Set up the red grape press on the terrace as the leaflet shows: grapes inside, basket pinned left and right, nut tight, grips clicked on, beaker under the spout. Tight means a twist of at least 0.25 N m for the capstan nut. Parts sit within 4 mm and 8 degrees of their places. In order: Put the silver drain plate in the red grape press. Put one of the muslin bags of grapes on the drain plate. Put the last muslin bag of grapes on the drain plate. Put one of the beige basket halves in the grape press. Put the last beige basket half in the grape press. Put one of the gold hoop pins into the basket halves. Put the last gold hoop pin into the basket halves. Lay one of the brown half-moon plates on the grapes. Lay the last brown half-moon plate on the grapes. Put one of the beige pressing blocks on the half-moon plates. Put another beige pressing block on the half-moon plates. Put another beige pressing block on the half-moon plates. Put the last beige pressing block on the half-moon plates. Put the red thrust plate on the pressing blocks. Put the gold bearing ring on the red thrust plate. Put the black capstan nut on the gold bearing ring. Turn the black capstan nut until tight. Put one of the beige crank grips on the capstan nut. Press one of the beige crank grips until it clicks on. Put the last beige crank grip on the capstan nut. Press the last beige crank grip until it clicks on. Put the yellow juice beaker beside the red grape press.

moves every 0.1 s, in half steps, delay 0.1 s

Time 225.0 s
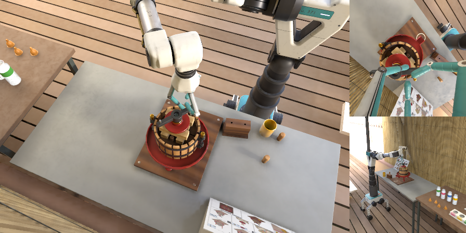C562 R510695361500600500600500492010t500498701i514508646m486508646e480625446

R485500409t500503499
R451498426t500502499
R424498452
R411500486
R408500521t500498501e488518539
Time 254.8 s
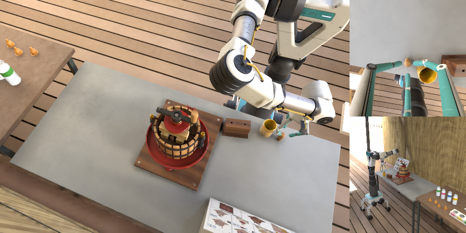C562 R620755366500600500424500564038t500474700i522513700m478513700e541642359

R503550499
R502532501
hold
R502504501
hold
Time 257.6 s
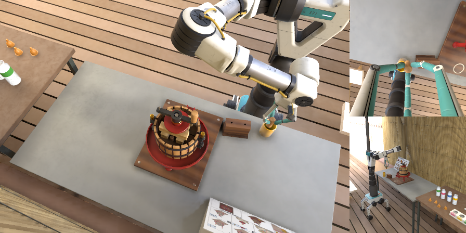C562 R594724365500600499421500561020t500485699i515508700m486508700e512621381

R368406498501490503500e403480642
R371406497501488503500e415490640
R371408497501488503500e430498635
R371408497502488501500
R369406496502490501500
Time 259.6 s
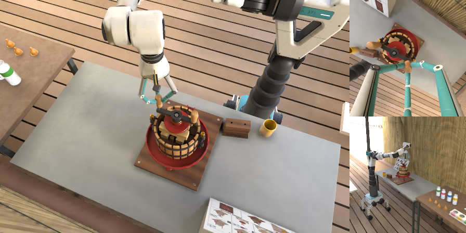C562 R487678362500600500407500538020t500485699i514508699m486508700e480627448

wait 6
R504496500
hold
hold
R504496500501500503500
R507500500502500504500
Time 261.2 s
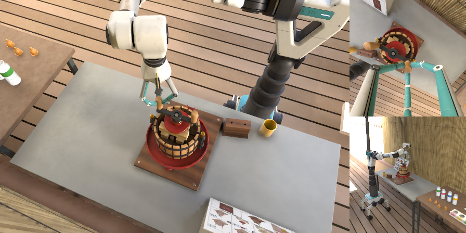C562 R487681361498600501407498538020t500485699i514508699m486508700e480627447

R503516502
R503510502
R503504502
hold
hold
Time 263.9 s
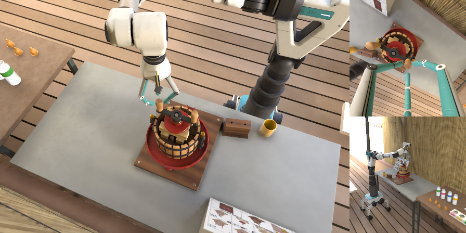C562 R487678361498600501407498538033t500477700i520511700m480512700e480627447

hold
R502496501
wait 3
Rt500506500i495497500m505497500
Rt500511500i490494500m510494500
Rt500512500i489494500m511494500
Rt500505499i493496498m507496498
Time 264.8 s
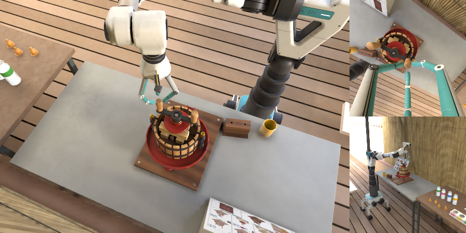C562 R487677361498600501407498538022t500483700i515508700m485509700e480626446

Rt500516494i480489491m521488491
Rt500504499i495497498m505497498
R503502502t500510497i488493495m512493495
R501510503499500497500t500502499i496498499m504498499
R501518503t500498501i502502501m499501501
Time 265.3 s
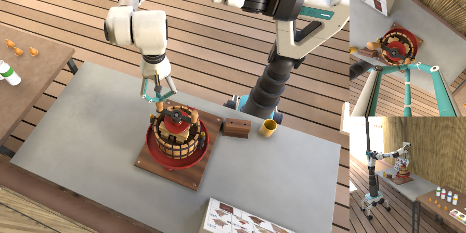C562 R487677361498600501407498538000t500494698i505502697m495502697e480627446

R501520503t500497502i503503502m496502502
R503518502498500499500
R503522502i502502502m497502502
R501524503i503502502m496502502
Ri503502503m496502503
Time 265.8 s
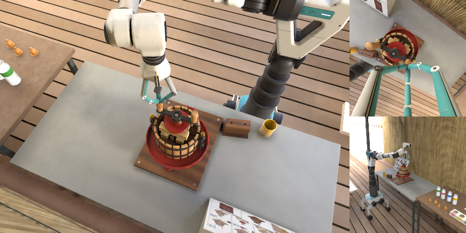C562 R487679361499600500407500538002t500491700i506504698m494504698e480628447

Ri504501503m495502503
Ri504502504m495502504
R499516502i505502504m494502504
R501506503
R502498501i506502504m493503504
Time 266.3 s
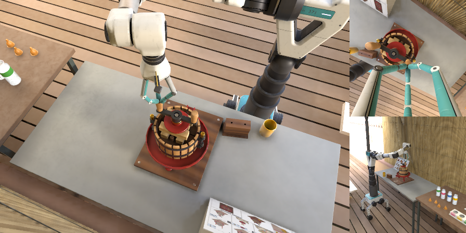C562 R487679361499600499407500538003t500491700i506504698m495504698e480628447

R502490501m492503504
R501488503
R502490504m493503502
Ri498499499m502499499
Ri497499498m504498498
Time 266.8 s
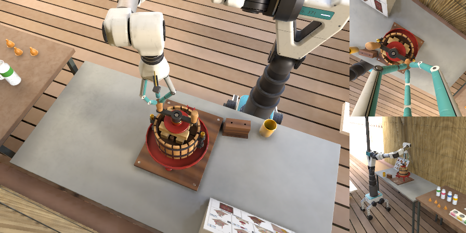C562 R487678361500600500407500538011t500491700i511506702m487507702e480628447

Ri497499498m505498498
hold
Rt500498500i501501500m499501500
Rt500492500i507504500m494504500
Rt500487500i511507500m489506500
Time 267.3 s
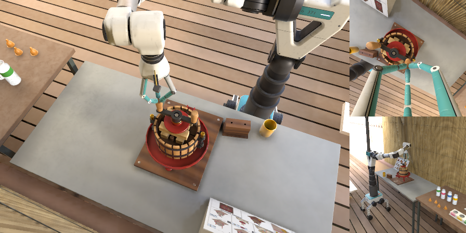C562 R487678361500600500407500538009t500489700i509505700m491505700e480628447

Rt500489500i510506500
Rm494503500
hold
R503500502
R503510502
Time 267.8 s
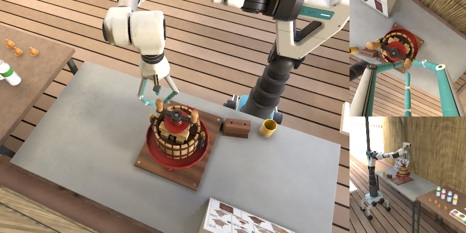C562 R487678361500600500407500538034t500477700i520512700m480511700e480628447

R503522502e500502504
R502530501
R503530499
R504520500
hold
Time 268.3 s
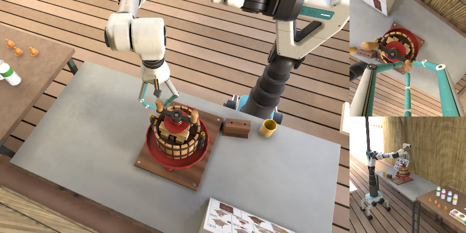C562 R487683361500600500407500538034t500477700i520512700m480512700e480628448

hold
R503498502
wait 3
Rt500506500i495497500m506497500
hold
Rt500506500i495497500m506497500
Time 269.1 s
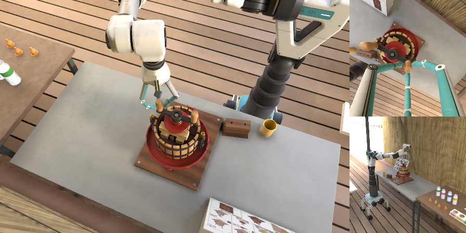C562 R487684361500600500407500538028t500480700i518510700m483510700e480629448

Rt500506500i495497500m506497500
Rt500506499i499499499m501499499
Rt500503499i495497498m505497498
Rt500506497i490494496m511494495
Rt500509496i486492495m515491494
R502494501t500510497
R502488501501500498500m514492495
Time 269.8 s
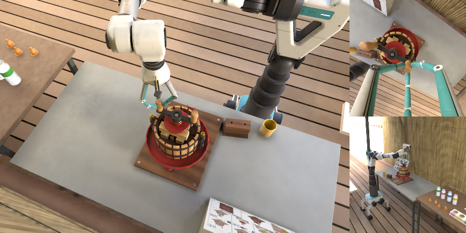C562 R487684361500600500407500538019t500485699i515508700m486508699e480629448

R502486501t500509497m514493495
hold
hold
hold
hold
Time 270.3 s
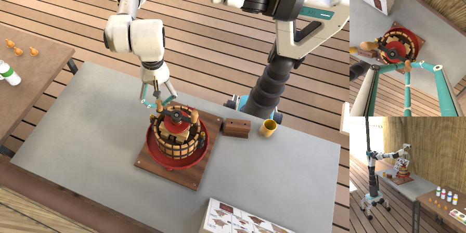C562 R487683361501600501407500538019t500485699i514508700m486508699e480629448

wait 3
Rt500505499i494497498m507497498
Rt500499500i500499500m500499500
Ri501500500m499500500
Rt500498500i502501500m499501500
Rt500498500m499501500
Rt500497500i502502500m498502500
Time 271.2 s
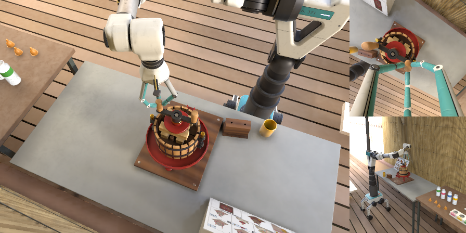C562 R487682361501600500407500538023t500483699i516509700m484508700e480628448

Rt500495500i504503500m495503500
hold
Rt500497500
hold
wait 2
R506472501t500495500i505503499m496503499
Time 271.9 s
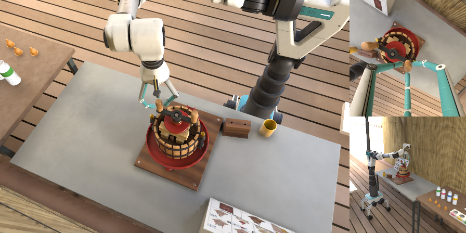C562 R487683361501600501407500538034t500477699i520512700m479512700e480628448

R512450503t500489500i510505499m491505499
R542440504t500485500i513508500m487508500
R575448510t500486500i512507500m488507500
R616464514
R641480517500498500500i504502500m496502500e506480487
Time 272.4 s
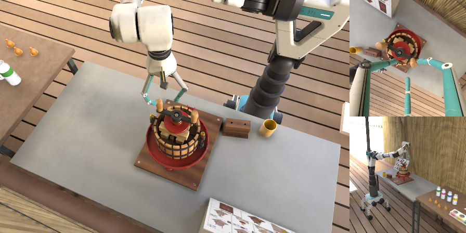C562 R494674362500600500407500538069t500459699i535520699m465520699e480626446

R655496518
R658510521500498500500
R655534521
R647556519e507492462
R637578517501498498500e506498455
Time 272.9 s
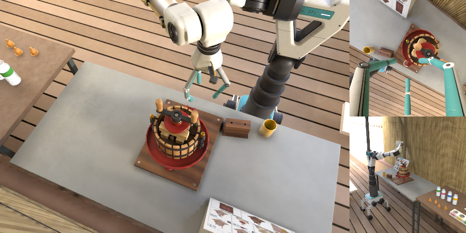C562 R526676366499600500407499537073t500457699i537521699m463521699e482621441

R628592516e508500449
R623602516499498497500e511504439
R623604516e516504428
R623604516e522506413
R623604516499498497500e533506399
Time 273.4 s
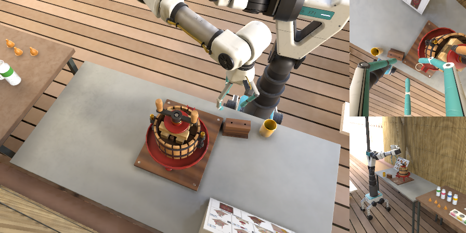C562 R553696369499600500407499536073t500457699i537521699m463521700e485619426

R622604515
R621604517
R621604517498498499500
R622604518
R623604516e592542366
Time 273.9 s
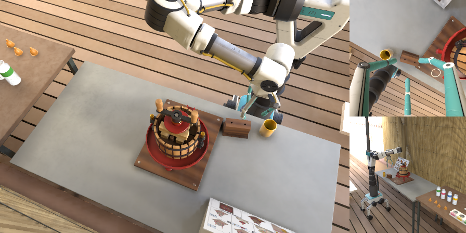C562 R578719371499600500406499535073t500457699i537521699m463521700e496621400

R622604515e605552372
R617602515
R610598515
R581588514
R546572509e549550462
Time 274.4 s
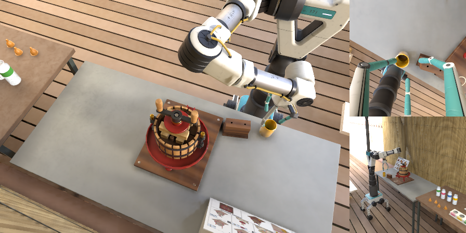C562 R602741374499600500406499534073t500457699i537521699m463521700e520632372

R519544504
hold
hold
hold
R502498501500498500500
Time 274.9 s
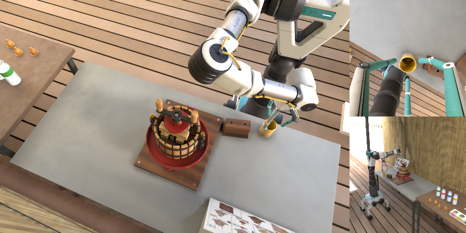C562 R606749375500600500406500534073t500457699i537521699m463521700e527639366

hold
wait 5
R502500501
hold
hold
R502514501500502500500
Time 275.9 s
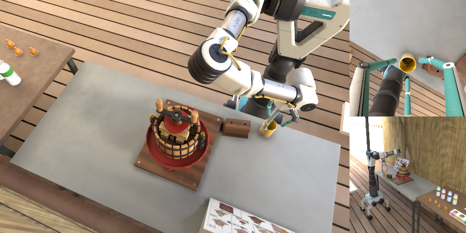C562 R606749375500600500406500534073t500457699i537521699m463521700e526639366

R502528501
R503542502
R503544502
R502542501
R502536501
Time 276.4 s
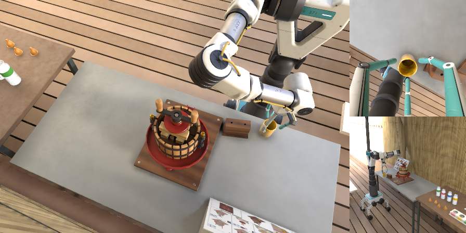C562 R606756375500600500406500534073t500457699i537521699m463521700e527643365

R502524501
hold
hold
R502500501
hold
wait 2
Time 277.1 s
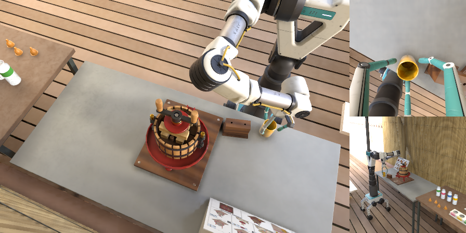C562 R606760375500600500406500534073t500457699i537521699m463521700e528647365

Rt500503500i498499500m503499500
Rt500505500i496498500m504498500
Rt500505500m504498500
Rt500505500i496498500m504497500
Rt500505500i496498500m504497500
Rt500505500i496498500m504497500
Rt500505500i496497500m505498500
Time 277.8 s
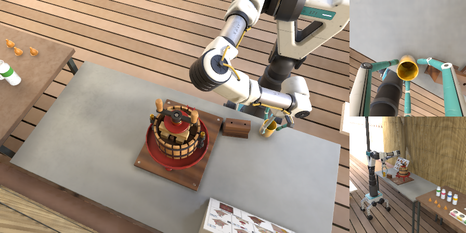C562 R606760375500600500406500534059t500465699i532519699m469518700e528647365

Rt500499500i496497500m501500500
Rt500499500i500499500
Rt500505499i495497499m506496499
Rt500510498i489494497m512493497
Rt500510498m512493497
R502494501
R502474501
